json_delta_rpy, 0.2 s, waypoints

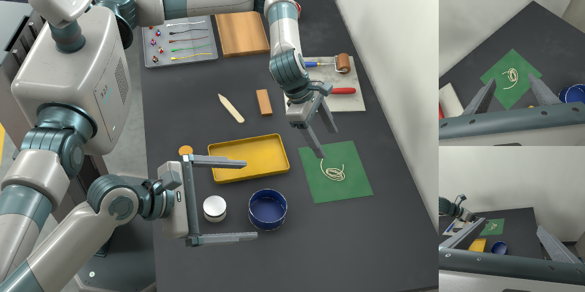R 498 -309 379, 78 39 -49, 28 -91 -29, 128. L 677 29 137, 50 -16 -85, -31 -95 0, 80. Camera 541 -743 1191, -11 56 -82, 99 17 -2

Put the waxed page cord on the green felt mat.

{"done": true}
